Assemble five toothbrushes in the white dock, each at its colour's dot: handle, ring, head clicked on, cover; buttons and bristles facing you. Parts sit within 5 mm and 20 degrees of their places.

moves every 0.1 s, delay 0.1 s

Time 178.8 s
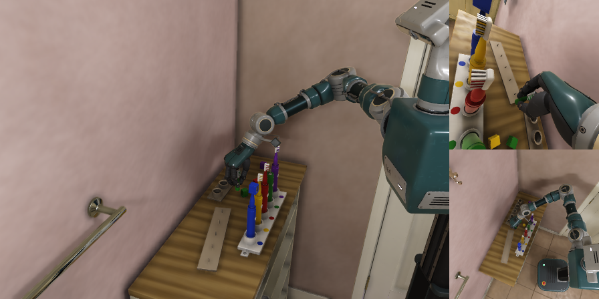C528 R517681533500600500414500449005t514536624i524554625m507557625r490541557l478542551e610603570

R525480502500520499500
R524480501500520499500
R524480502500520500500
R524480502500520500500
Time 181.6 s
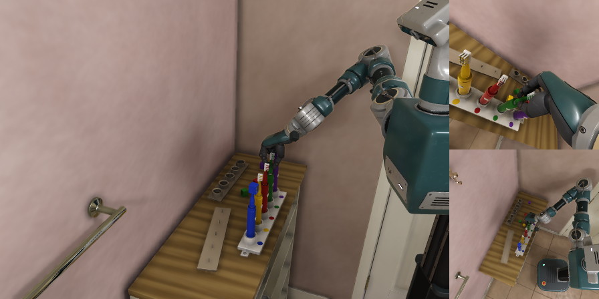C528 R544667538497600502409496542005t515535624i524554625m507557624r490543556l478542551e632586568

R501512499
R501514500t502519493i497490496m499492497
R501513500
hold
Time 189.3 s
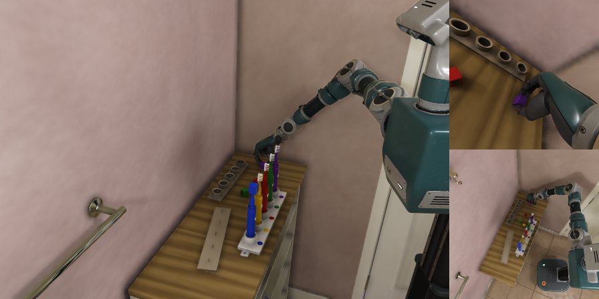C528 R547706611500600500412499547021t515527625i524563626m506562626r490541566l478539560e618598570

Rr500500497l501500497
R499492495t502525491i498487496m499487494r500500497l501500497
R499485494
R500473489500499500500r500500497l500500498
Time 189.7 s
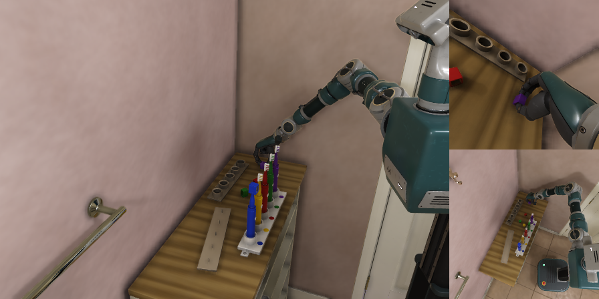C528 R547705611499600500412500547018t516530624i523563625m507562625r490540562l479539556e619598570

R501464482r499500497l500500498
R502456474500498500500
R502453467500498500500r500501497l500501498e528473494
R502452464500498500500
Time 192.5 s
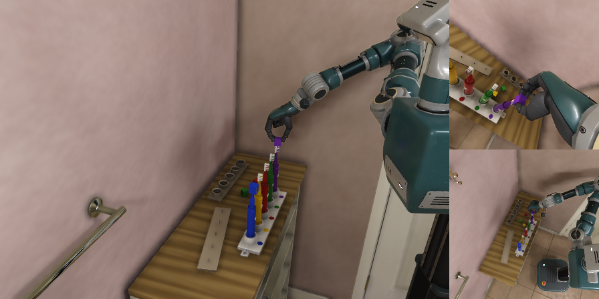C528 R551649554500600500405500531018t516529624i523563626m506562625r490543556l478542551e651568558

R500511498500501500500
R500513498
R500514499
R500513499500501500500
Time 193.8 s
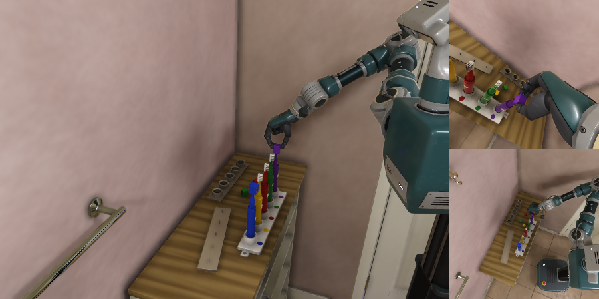C528 R551656554499600500405499532018t515529624i523563625m507562625r490543556l478542551e648572560

R500494498t500498500i500502500m500502500
R500487498500499499500t500498500i500502500m500502500
R500475499500493499500t500495500i500506500m500506500r500499501l500499501e508487492
R500467499500487500500t500493500i500509500m500509500r500499502
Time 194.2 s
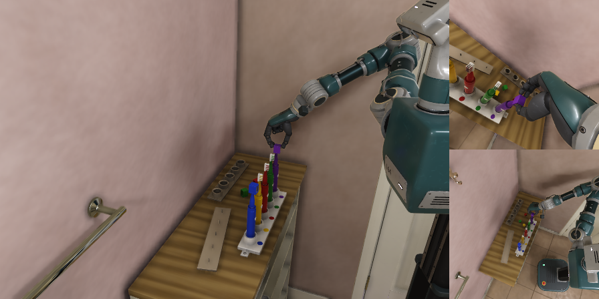C528 R551654554500600500405500532023t515526624i523565626m506564626r490543556l478542551e649570559

R497464498501482501500t500495500i500507500r500498506l501498505
R493469497501479501500r500499504l501499504
R485481494500477500500r500499506l501499506
R478494493499476500500r500499505
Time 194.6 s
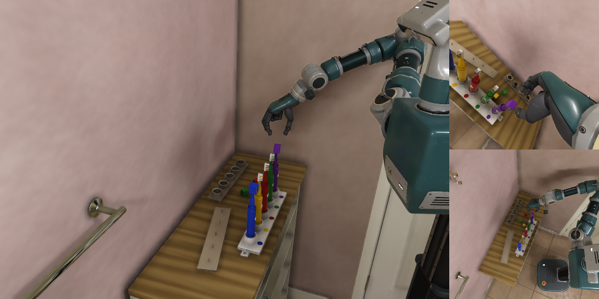C528 R550640553500600501400500510038t514520624i523573626m506573626r490541560l478540555e652564556

R472509491499476500500l500499504
R469520490500477500500l500500502
R473529490501477500500r500500501l500500501
R480534492501477500500
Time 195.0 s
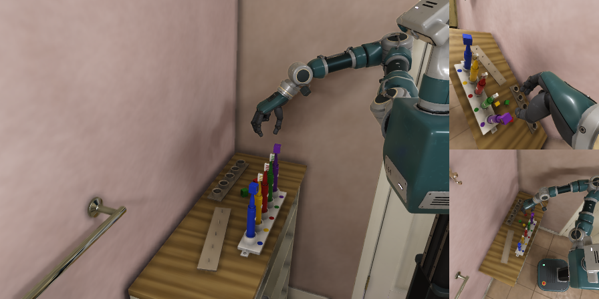C528 R540642550500600499403500477038t514520624i523573626m506574626r490540565l478539559e642575563

R489539495500477500500
R495543497500477500500
R499546498500477501500
R500546498501477501500
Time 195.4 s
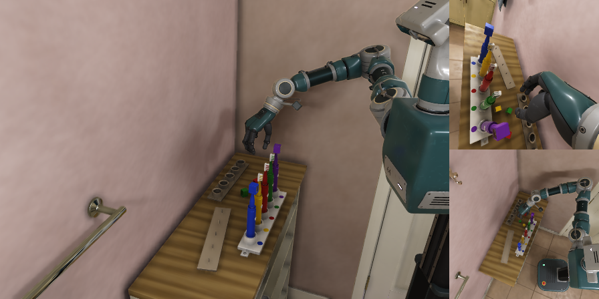C528 R534656549501600500413500450038t514520624i523573626m506574626r490540566l478539559e630586568

R501547499501477501500
R501547499500477500500
R501547499500477500500
R501546498501477500500
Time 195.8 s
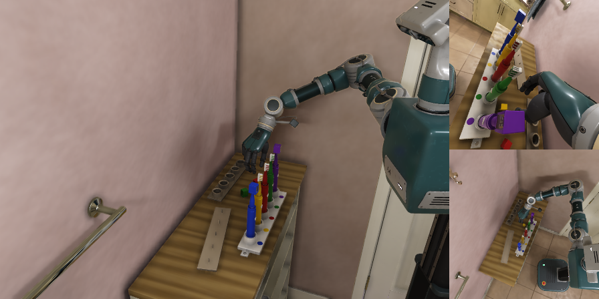C528 R534677548500600500436500423038t514520624i523573626m506574626r490540566l478539559e620594570

R502543498501479501500
R502538498500481501500
R501528499500486500500
R501518499501491500500
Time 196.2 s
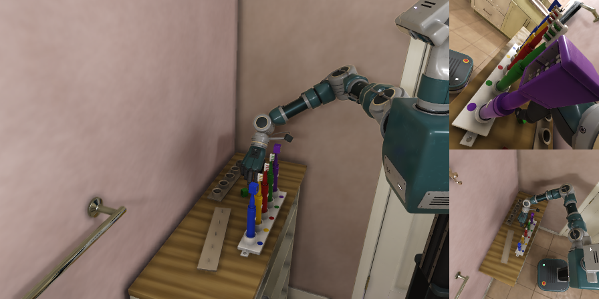C528 R534695548500600500462499408038t514520624i523573626m506574626r490540566l478539559e609604569

R501507499501496500500
hold
R501499499
hold
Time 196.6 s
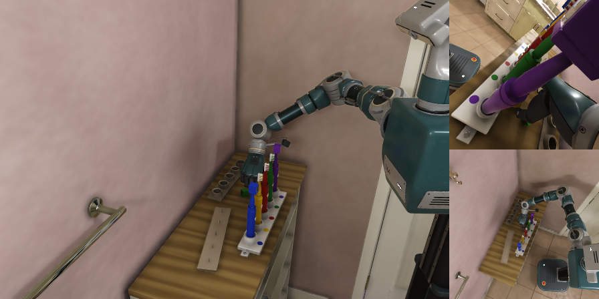C528 R534700548500600500470500405038t514520624i523573626m506574626r490540566l478539559e606608569

R500500499t501502500i500498500m500498500
R500505499t501507499i500496499m500496499
R501510499t500502500i500498500m500498500
R502514499
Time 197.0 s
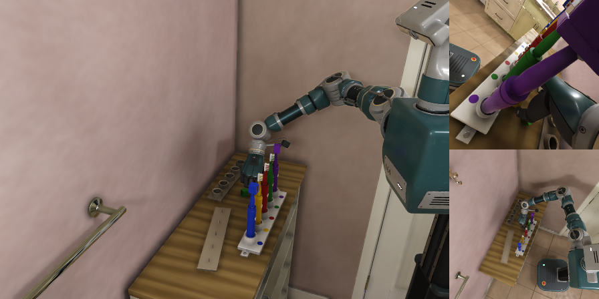C528 R533701548500600500470500405034t515522624i523571625m506572625r490540566l478539559e605608568

R502513500
R501508500t500499500
hold
hold
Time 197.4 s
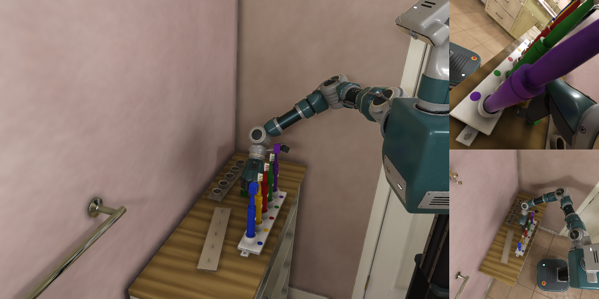C528 R534706549500600500470500405034t515522624i523571626m506571625r490540566l478539559e604611568

hold
R501499499
Rt500502500i500497500m500497500
Rt500504500i500494500m500495500
Rt500504500m500494500
Rt500504500i500494500m500494500
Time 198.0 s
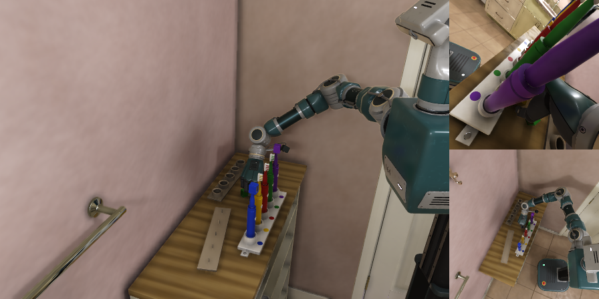C528 R534706549500600500470500405027t515525624i523567626m506568626r490540566l478539559e604611568

Rt500504500i500494500m500494500
Rt500504500i500494500m500494500
Rt500504500i500494500m500494500
Rt500499500i500498500m500497500
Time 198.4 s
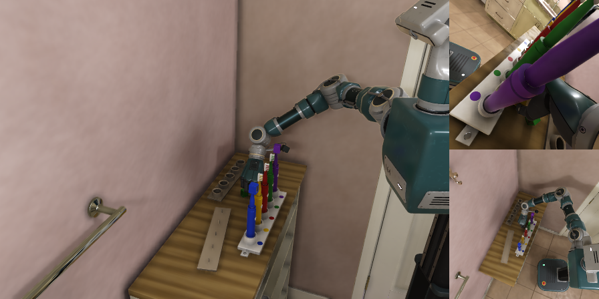C528 R534706549500600500470500405018t515528624i524561626m506562626r490540566l478539559e604611568

Rt501509498i499495498m500496498r500500499l501500499
Rt502520494i499492497m499493496r500500497l501500497
R501499499t503527490i498489495m499489494
R501494499i498488495r500500497
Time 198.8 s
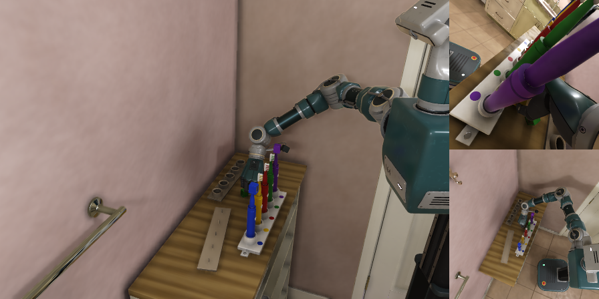C528 R534706549500600500470500405014t515530624i524559626m506559625r490540564l479539558e604611568

R501486499t502525491i498487495m499488494r500500497l500500498
R501473499i498486495l501500498
R501462498500501500500r500500497l501501498
R501451497r500500497l500501498
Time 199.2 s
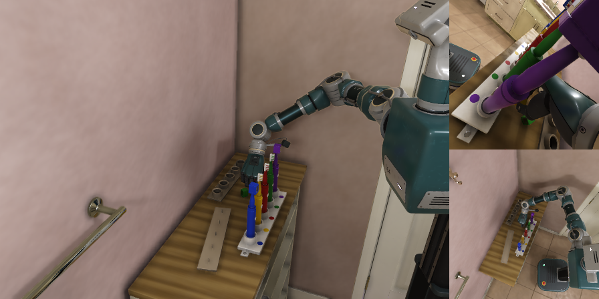C528 R534699549500600500470500405014t515530624i524559625m506559625r490540561l479539555e606608568

R501446494500501500500
R500445490500501500500r500501498l500500498
R500447486
R500448481500501500500r500501498l500501498
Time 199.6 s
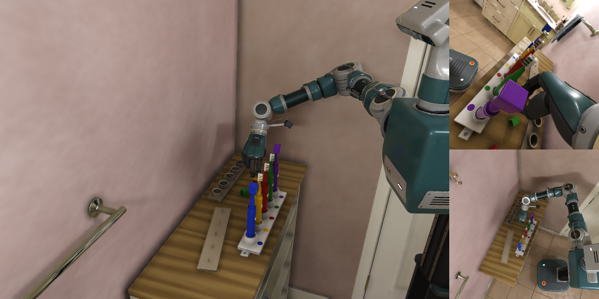C528 R534678546500600500468500405014t515530624i524559625m506559625r490541558l479540553e613600570

R499449477
R499451472499501500500
R499453470499501500500r499502499
R499456465500502500500
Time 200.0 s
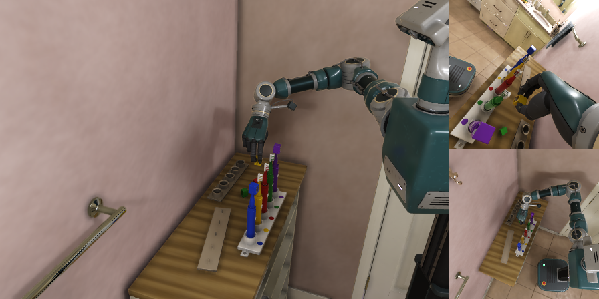C528 R533657537500600500467500406014t515530624i524559625m506559625r490541556l478541551e617595570

R499461461
R498472454
R498484450499501500500
R498497451
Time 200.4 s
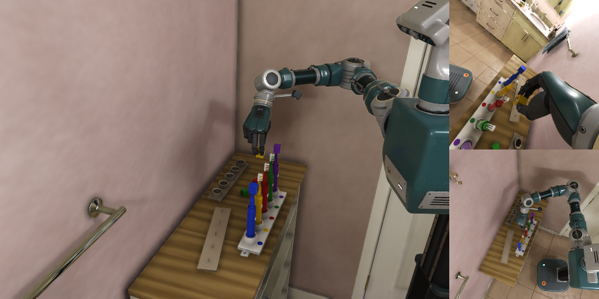C528 R532644521500600501465500406014t515530624i524559625m506559625r490543556l478541551e615596570

R499506457
R500511470500501500500e487505500
R501511484e494501500
R501507494e499499500
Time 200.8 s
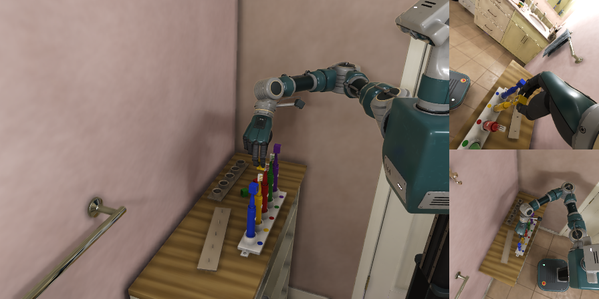C528 R532646506500600500464500407014t515530624i524559625m506559625r490543556l478541551e608599570

hold
hold
hold
R499501498500499500500
R498504497
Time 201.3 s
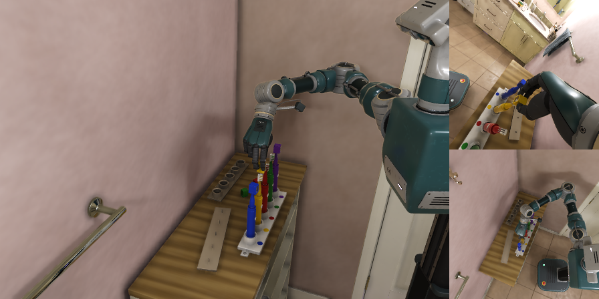C528 R532648505500600500463500407014t515530624i524559625m506559625r490543556l478541551e608599570

R499506497499499500500
R500508498
R501509499500500500500
R502511499
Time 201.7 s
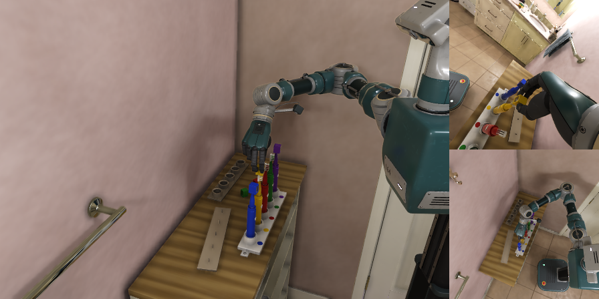C528 R531650505500600499465499406014t515530624i524559625m506559625r490543556l478541551e607600569

R501513499
R501514500500501500500
R501513499
R501511499
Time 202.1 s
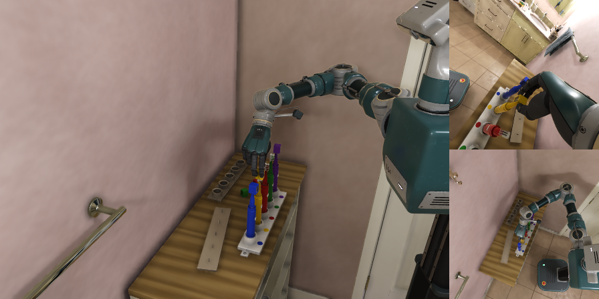C528 R531654505500600499464499407014t515530624i524559625m506559625r490543556l478541551e607601569

R501507499
hold
hold
R501501499t501513497i498493498m500494498
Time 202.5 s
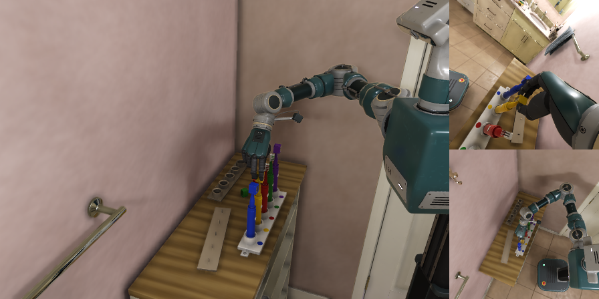C528 R531656505500600499464499407014t515530624i524559625m506559625r490543556l478541551e607601569

R500500499t499500500i500499500m500499500
R500500499t500499500i500501500m500501500
R500499499t500499500i500502500m500502500
R501493499t500499500i500503500m500502500
R501485500500499500500t500498500i500503500m500503500
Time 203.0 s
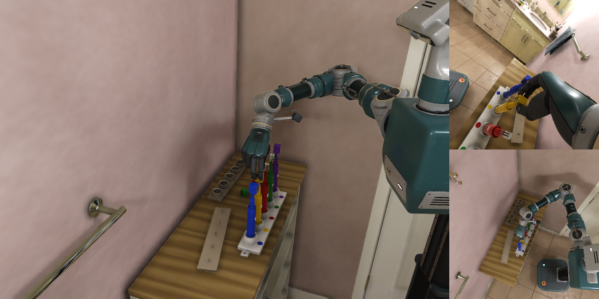C528 R531656505500600499464499407018t515528624i524560626m506561625r490543556l478541551e606601569

R500478511501494500500t500493500i500510500m500509500r500499504l500500502
R498476524500488500500t500491500i500511500m500511500l500499503
R496487539500484500500t500495500r500498507
R495505549500482500500l501498505
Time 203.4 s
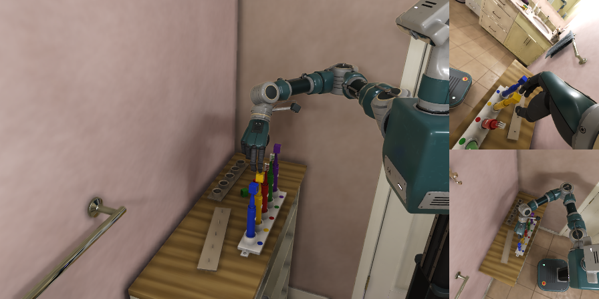C528 R530650508500600500469500405028t515524624i524567626m506567626r490542558l478541552e607600569

R495524549500481500500r500501503l500499503
R495536544500481500500r500500502l500500503
R496543539501481500500r500500502l500500502
R496546537501482500500r500499502l501499502e479513495
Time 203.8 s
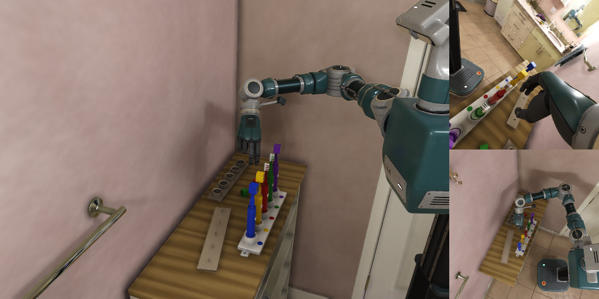C528 R527656529500600499497499400038t515520624i524573626m506573626r490542564l478540557e604603569

R497547536501482500500l501500501
R496546537501482501500l501500501
R497547536501482501500
R497547534501483501500
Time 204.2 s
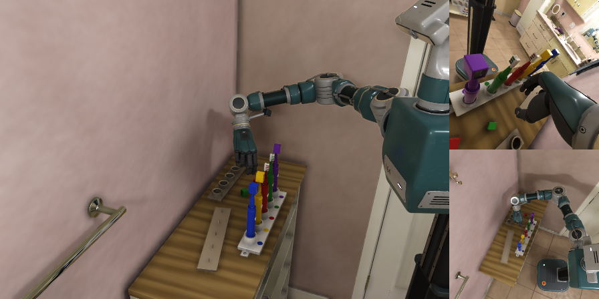C528 R525675544500600499522499402038t515520624i524573626m506573626r490541566l479539559e595609566

R498546528501484500500
R498544521501486500500
R499534511502490501500
R501522504502494501500
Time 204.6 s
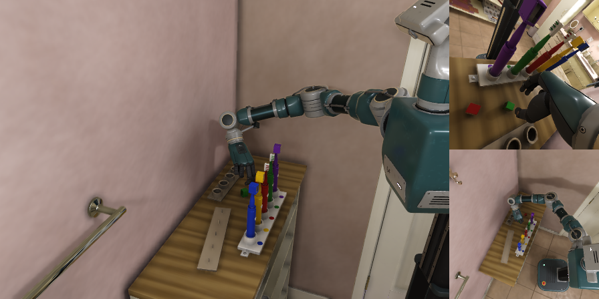C528 R524694557501600499543498410038t515520624i524573626m506573626r490541566l479539559e583619560

R502510500
R501503499
hold
R500499498500500500500
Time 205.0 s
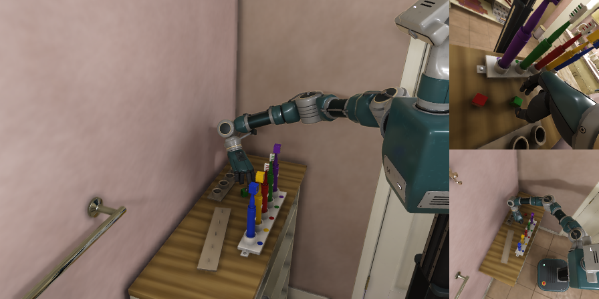C528 R524700558500600500548500412038t515520624i524573626m506573626r490541566l479539559e580622558

R501499498
R501500499t500501500i500499500m501499500
R502504499t501506499i500496499m500497499
R502510499t500502500i500498500m500498500
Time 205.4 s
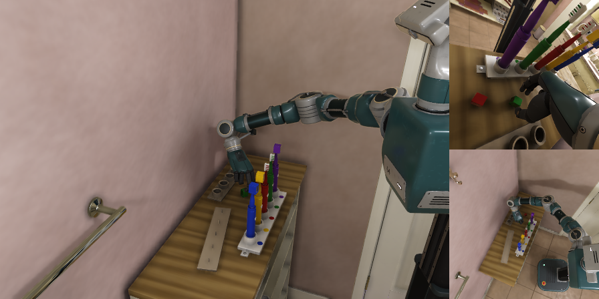C528 R524700558500600500548500412038t515520624i524573626m506573626r490541566l479539559e580622557

R502513498
R501513498
R501508499
hold
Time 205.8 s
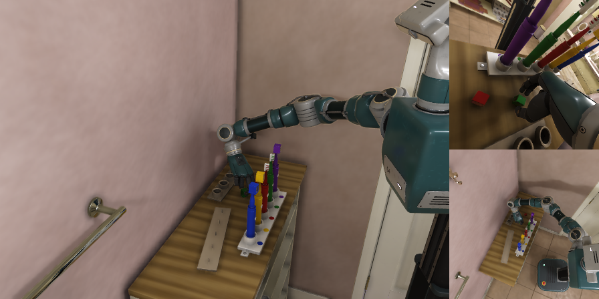C528 R524705558500600500548500412033t515523624i524571626m506571625r490541566l479539559e579624556

R502499498
hold
hold
Rt500502500i500496500m500497500
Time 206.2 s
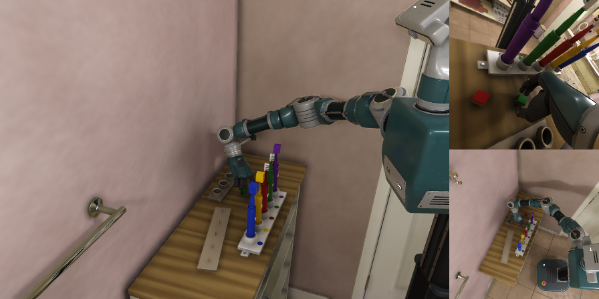C528 R524706558500600500548500412034t515522624i524571626m506571625r490541566l479539559e579625556

Rt500505500i500494500m500495500
Ri500494500m500495500
Rt500505500i500494500m500495500
Rt500504500i500494500m500495500
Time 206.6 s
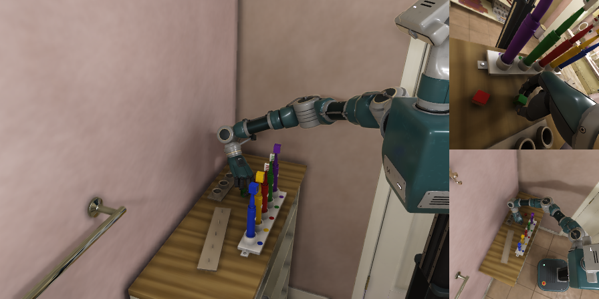C528 R524706558500600500548500412024t515527624i524565626m506566626r490541566l479539559e579625556

Rt500504500i500494500m500495500
Rt500504500i500494500m500494500
Rt500499500i500499500m500494500
Rt501510497i499495498m500496498
